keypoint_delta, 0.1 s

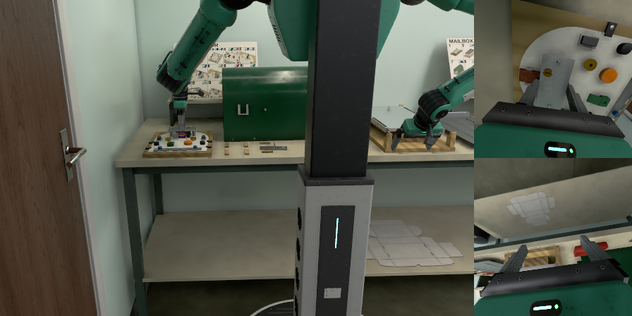R 589 438 1389, -1 81 59, -100 0 -2, 110. L -248 467 1811, 0 100 0, 3 0 -100, 57. Base. Camera 532, 0 32 95, 100 1 0

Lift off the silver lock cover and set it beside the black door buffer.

R500500500 L500493500500501513501501488 B500500500
